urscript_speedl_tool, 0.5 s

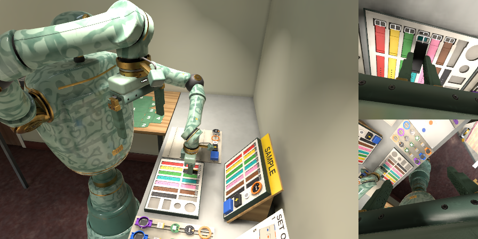R -89 302 458, 3 100 -2, -64 0 -77, 110. L 48 795 785, 0 100 1, -16 0 -99, 21. Base. Camera 885, 0 55 84, 100 1 0

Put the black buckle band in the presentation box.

speedl(in_tool([0.001, 0.001, 0.000, 0.00, 0.00, 0.00]), a=5) # right
rq_move(0) # right
speedl(in_tool([-0.003, 0.185, 0.060, 0.00, 0.00, 0.00]), a=5) # left
rq_move(229) # left
set_base([0.000, 0.000, 0.000])
